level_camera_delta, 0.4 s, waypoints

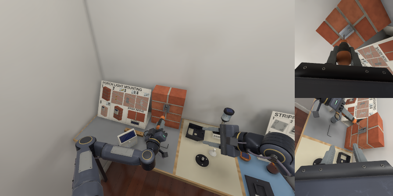R 258 461 346, -52 58 62, 5 -71 70, 48. L 75 545 493, 33 0 94, -70 67 24, 29. Base. Camera 746, 0 59 81, 100 0 0

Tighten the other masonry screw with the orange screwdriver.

R500500500 L502500505506500518471 B500500500
